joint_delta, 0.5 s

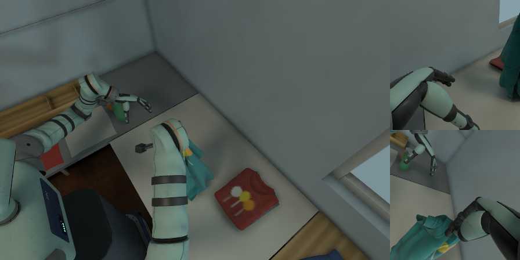R joints 115 57 -69 87 132 -84 31, 534 -55 419, 0 0 -100, 60 80 0, 0, tips 8 41 101, 16 27 98, 2 50 109. L joints 51 50 1 123 110 -124 102, 486 198 317, 0 -47 -88, -100 0 0, 81, tips 13 10 103, 18 -89 104, 3 -90 105. Torso joints 213. Base. Camera 417 -377 980, 28 49 -83, 84 -54 -3

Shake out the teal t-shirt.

R618443434397484439693500t510528481i498490492m503477487 L452487567522523523498500
